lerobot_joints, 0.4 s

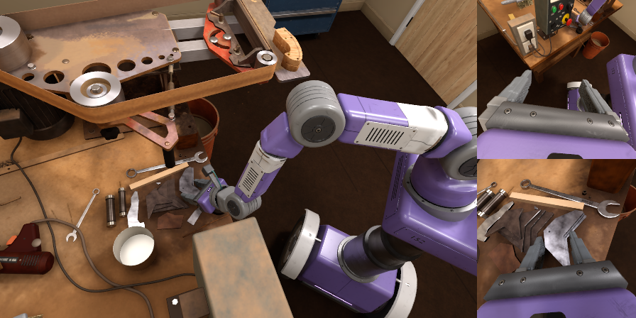R joints 67 61 6 90 46 -49 157, 224 -692 759, -11 -74 -67, -99 15 0, 50. L joints -11 25 -10 109 41 55 63, 428 25 1112, -3 -75 -66, -100 4 0, 94. Torso joints 283. Camera 542 -491 1567, -51 -13 -85, -44 89 13
{"right_j1.pos": 66.8, "right_j2.pos": 61.0, "right_j3.pos": 6.1, "right_j4.pos": 90.3, "right_j5.pos": 45.6, "right_j6.pos": -48.7, "right_j7.pos": 157.2, "right_grip.pos": 53, "left_j1.pos": -10.6, "left_j2.pos": 24.6, "left_j3.pos": -9.9, "left_j4.pos": 109.4, "left_j5.pos": 40.7, "left_j6.pos": 55.1, "left_j7.pos": 63.3, "left_grip.pos": 100, "t1.pos": 282.9}

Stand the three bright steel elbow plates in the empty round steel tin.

{"right_j1.pos": 66.7, "right_j2.pos": 61.2, "right_j3.pos": 6.0, "right_j4.pos": 90.1, "right_j5.pos": 45.7, "right_j6.pos": -48.8, "right_j7.pos": 157.2, "right_grip.pos": 11, "left_j1.pos": -10.6, "left_j2.pos": 24.6, "left_j3.pos": -9.9, "left_j4.pos": 109.4, "left_j5.pos": 40.7, "left_j6.pos": 55.1, "left_j7.pos": 63.3, "left_grip.pos": 100, "t1.pos": 282.8}
